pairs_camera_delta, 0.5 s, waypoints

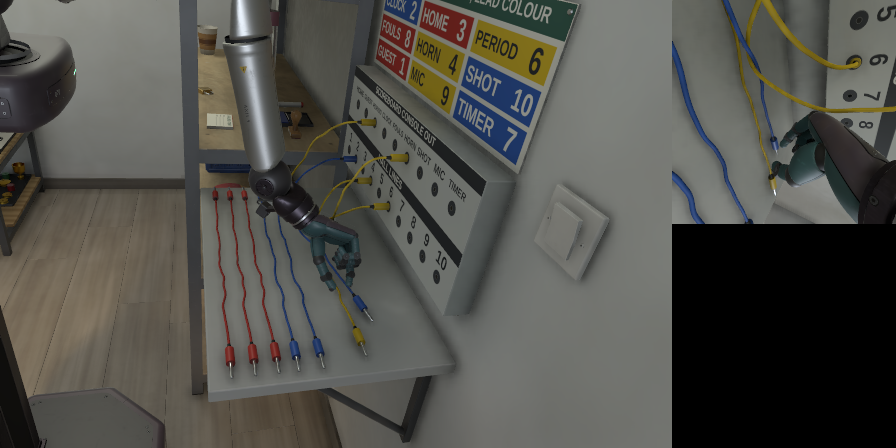R 8 110 912, 20 98 -8, 81 -12 58, 13, tips 15 27 124, 15 66 126, 7 43 74, -10 40 66, -21 39 60. Base. Camera 607, 13 -85 -51

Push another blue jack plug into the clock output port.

position x=+35 y=+6 z=+12 rotation rx=+1.6 ry=+5.5 rz=-1.6 grip=-1 thumb thumb_x=+0 thumb_y=+0 thumb_z=+0 index index_x=+0 index_y=+0 index_z=+0 middle middle_x=+0 middle_y=+0 middle_z=-1 ring ring_x=+0 ring_y=+0 ring_z=-1 little little_x=+0 little_y=+0 little_z=+0 | base forward=+0 left=+0 turn_left=+0.0
